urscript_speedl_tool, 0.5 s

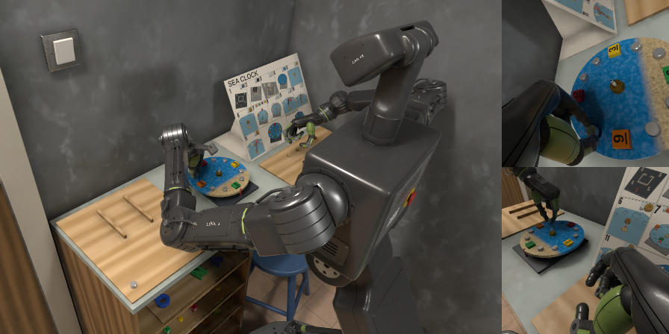R 226 769 1135, -23 76 -60, -96 -9 26, 13, tips 17 27 107, 17 67 108, 6 43 74, -10 40 66, -21 39 60. L -102 805 999, 0 100 -1, -29 -1 -96, 4, tips 16 -33 124, 16 -59 125, 7 -45 62, -10 -43 56, -22 -42 50. Base. Camera 864, 6 61 79, 100 -9 0

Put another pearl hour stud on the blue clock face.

speedl(in_tool([0.000, 0.000, 0.000, 0.00, 0.00, 0.00]), a=5) # right
rq_move(219) # right
set_thumb([0.000, 0.000, 0.000]) # right
set_index([0.000, 0.000, 0.000]) # right
set_middle([0.000, 0.000, 0.000]) # right
set_ring([0.000, 0.000, 0.000]) # right
set_little([0.000, 0.000, 0.000]) # right
speedl(in_tool([-0.001, -0.001, 0.015, -0.01, -0.01, 0.00]), a=5) # left
rq_move(255) # left
set_thumb([0.000, 0.000, 0.000]) # left
set_index([0.000, 0.000, 0.000]) # left
set_middle([0.000, 0.000, 0.000]) # left
set_ring([0.000, 0.000, 0.000]) # left
set_little([0.000, 0.000, 0.000]) # left
set_base([0.000, 0.000, 0.000])
